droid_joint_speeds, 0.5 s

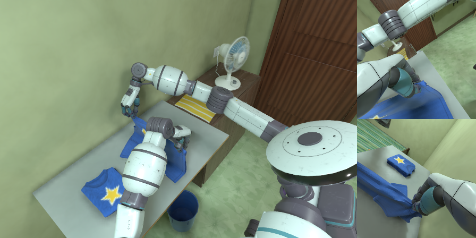R joints 127 17 -70 39 -72 87 119, 969 -85 166, 0 1 -100, 9 100 1, 0, tips 21 48 153, 30 63 155, 5 60 153. L joints 116 34 -63 111 102 -78 -20, 617 -42 154, 0 0 -100, 10 99 0, 0, tips 21 -44 154, 30 -64 155, 5 -63 155. Torso joints 288. Camera 267 518 970, 40 -61 -69, -84 -54 0

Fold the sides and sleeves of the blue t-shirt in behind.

[0.04, -0.05, 0.00, -0.04, 0.00, 0.01, 0.02, 1.00, 0.000, 0.000, 0.000, 0.000, 0.000, 0.000, 0.000, 0.000, 0.000, 0.05, 0.04, 0.01, -0.01, 0.07, -0.02, -0.02, 1.00, 0.000, 0.000, 0.000, 0.000, 0.000, 0.000, 0.000, 0.000, 0.000, -0.003]
